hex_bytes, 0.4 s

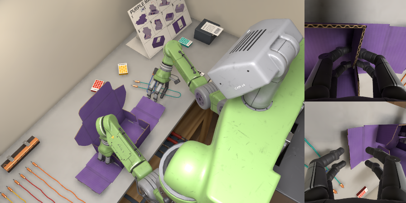R 13 1196 888, -30 84 -44, -47 -54 -70, 48, tips 18 -33 146, 18 32 146, -18 32 146, -18 -32 146. L -197 1242 571, -8 99 -9, -55 -12 -83, 0, tips 18 0 143, 18 -14 144, -18 -6 141, -18 8 142. Base. Camera 2043, 0 81 58, 100 0 0

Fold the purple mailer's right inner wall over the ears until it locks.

7E98098118008008009E4800800800800800800800800800800800800800800800800800800FFF800800800800800800800800800800800800800800800
